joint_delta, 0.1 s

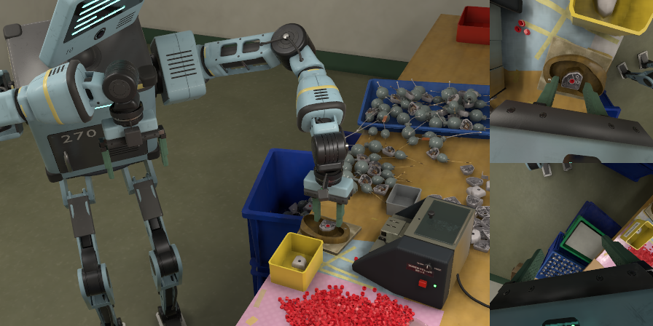R joints 145 1 -88 75 -68 98 -104, 480 61 300, 0 0 -100, 0 100 0, 110. L joints -27 123 29 83 114 -60 -34, 530 496 50, 1 -1 -100, -71 -70 0, 47. Torso joints 340. Camera 1699 -27 1075, -80 22 -55, 31 95 -7

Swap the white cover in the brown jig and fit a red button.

R500500500499500500500500 L483503502495500514499500
